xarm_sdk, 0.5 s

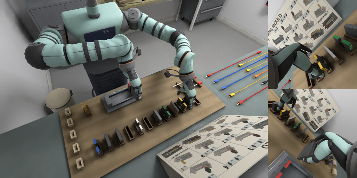R 552 17 157, -6 0 -100, 100 1 -6, 35, tips 13 7 104, 12 72 105, 5 38 53. L 674 225 93, 0 0 -100, -100 -1 0, 53, tips 13 5 104, 13 -84 105, 5 -36 62. Camera 864 -145 646, -53 26 -81, 45 89 -1
right.set_servo_cartesian([551.9, 16.7, 157.2, -176.5, 0.0, 90.3])
right.set_gripper_position(373)
right.move_thumb(13.0, 6.8, 104.3)
right.move_index(12.3, 71.8, 105.5)
right.move_middle(5.3, 37.7, 53.0)
left.set_servo_cartesian([674.1, 225.1, 92.8, 180.0, -0.2, -89.5])
left.set_gripper_position(556)
left.move_thumb(12.6, 5.0, 104.4)
left.move_index(12.9, -84.3, 105.3)
left.move_middle(5.3, -36.4, 62.1)

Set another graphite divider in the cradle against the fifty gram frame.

right.set_servo_cartesian([483.6, 12.0, 157.1, -173.0, -0.1, 90.3])
right.set_gripper_position(212)
right.move_thumb(13.8, 23.1, 102.7)
right.move_index(13.5, 55.3, 104.3)
right.move_middle(5.3, 37.7, 52.9)
left.set_servo_cartesian([673.8, 225.3, 92.8, 180.0, -0.2, -89.5])
left.set_gripper_position(557)
left.move_thumb(12.7, 4.3, 104.4)
left.move_index(12.9, -84.5, 105.9)
left.move_middle(5.3, -36.2, 61.8)
